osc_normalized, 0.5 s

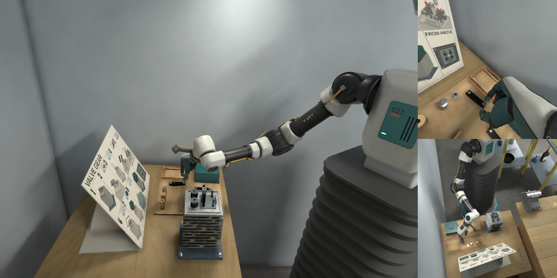R 386 -589 60, 16 -1 -99, -23 -97 -2, 11, tips 15 28 124, 15 66 125, 7 44 75, -10 40 66, -22 39 60. Base. Camera 855 230 698, -52 -73 -43, -83 55 8

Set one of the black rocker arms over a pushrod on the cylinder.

[-0.044, -0.090, -0.067, -0.038, -0.012, -0.229, 0.76, 0.000, 0.000, 0.000, 0.000, 0.000, 0.000, 0.000, 0.000, 0.000, 0.000, 0.000, 0.000, 0.000, 0.000, 0.000, 0.000, 0.000, 0.000]
